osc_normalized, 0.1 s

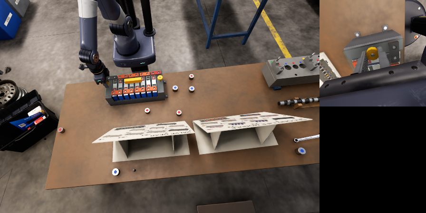R 355 -121 983, 0 0 -100, -100 -7 0, 27. Base. Camera 925 194 1756, -44 -2 -90, 8 99 -7

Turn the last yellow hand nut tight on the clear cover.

[0.000, 0.000, 0.000, 0.001, 0.000, -0.276, 1.00, 0.000, 0.000, 0.000]
